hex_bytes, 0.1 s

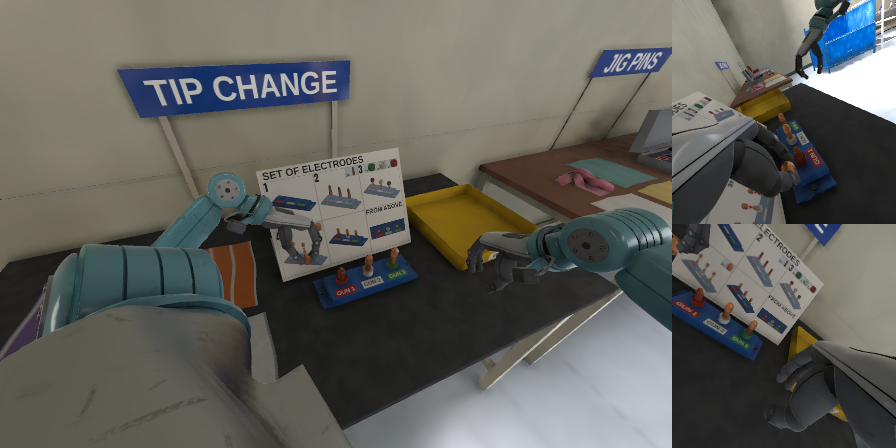R 294 386 310, 0 100 0, -13 0 99, 35, tips 15 22 124, 21 71 125, 4 72 125. L -69 410 386, 23 94 -26, -90 10 -43, 11, tips 16 -34 124, 21 -61 125, 4 -60 125. Base. Head 53 39. Camera 543, 0 63 78, 100 0 0

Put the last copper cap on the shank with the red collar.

800800800800800800A2C80080080080080080080080080083D724832800800800FFF800800800800800800800800800800800800800800
